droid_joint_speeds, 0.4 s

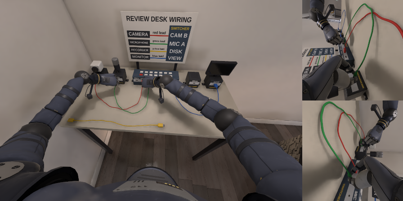R joints 58 10 -69 70 49 -37 -51, 669 88 902, 70 3 -72, -4 100 0, 0, tips 14 36 125, 17 57 126, 6 45 63, -10 43 56, -22 42 51. L joints 34 45 -27 77 88 -52 -105, 659 317 904, 70 3 -71, -4 100 0, 0, tips 14 -36 125, 16 -57 126, 7 -45 64, -10 -43 57, -21 -41 52. Torso joints 724. Camera 125 9 1428, 61 7 -79, 11 -99 0

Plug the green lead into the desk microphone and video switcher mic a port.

[0.01, -0.02, 0.00, -0.04, 0.00, 0.01, -0.01, 1.00, 0.001, 0.006, -0.003, -0.001, -0.005, -0.002, 0.000, 0.000, 0.003, 0.001, 0.000, 0.000, 0.000, 0.000, 0.000, 0.08, -0.03, -0.02, -0.09, 0.00, -0.07, 0.00, 1.00, 0.001, -0.006, -0.004, 0.002, 0.005, -0.004, 0.000, 0.000, -0.003, 0.000, 0.000, 0.000, 0.000, 0.000, 0.000, 0.000]
